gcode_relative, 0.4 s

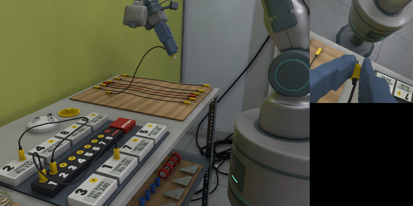R 357 -200 1103, -46 24 -86, 27 95 13, 11. Base. Camera 395 750 1283, 2 -93 -36, -100 -2 0

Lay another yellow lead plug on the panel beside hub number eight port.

G91 G1 X65.3 Y65.2 Z-26.0 A-5.4 B-15.7 C3.8 S0.0
